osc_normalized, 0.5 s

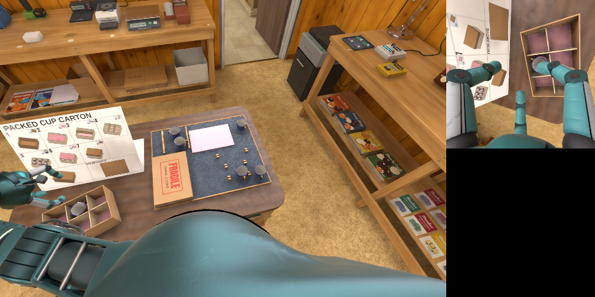R 447 458 208, 34 -17 -93, -83 42 -38, 65, tips 0 -44 152, 34 19 152, -34 20 153. Base. Camera 99 -16 798, 54 -13 -83, -23 -97 0

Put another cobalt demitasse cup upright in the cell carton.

[0.000, -0.001, 0.107, 0.000, 0.000, 0.000, 0.12, 0.000, 0.000, 0.000, 0.000, 0.000, 0.000, 0.000, 0.000, 0.000, 0.000, 0.000, 0.000]
